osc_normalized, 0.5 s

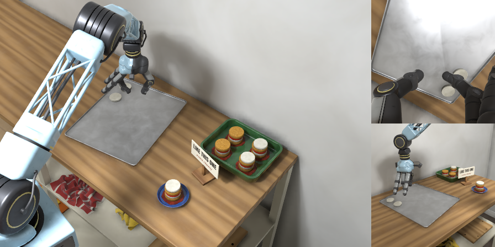R 750 447 953, -1 0 -100, -73 68 1, 40, tips 0 -33 176, 30 123 159, 0 31 178, -30 122 159. Base. Camera -40 -786 2195, 46 54 -70, 76 -64 1

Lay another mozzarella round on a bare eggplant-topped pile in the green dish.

[-0.275, 0.498, -0.163, 0.007, 0.005, 0.033, 0.47, 0.000, 0.000, 0.000, 0.000, 0.000, 0.000, 0.000, 0.000, 0.000, 0.000, 0.000, 0.000, 0.000, 0.000, 0.000]
